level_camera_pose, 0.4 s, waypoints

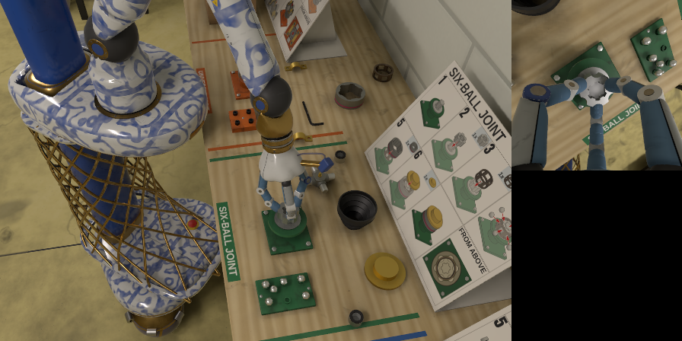R 66 783 554, 16 95 -28, -78 -6 -62, 28, tips 0 -23 145, 18 10 146, -20 11 146. Base. Camera 867, 0 77 64, 100 0 0
R517696389516595472422494438028t500500500i500500500m500500500 B500500500

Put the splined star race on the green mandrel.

R517698389516595472422494438013t499511496i490495495m514489492
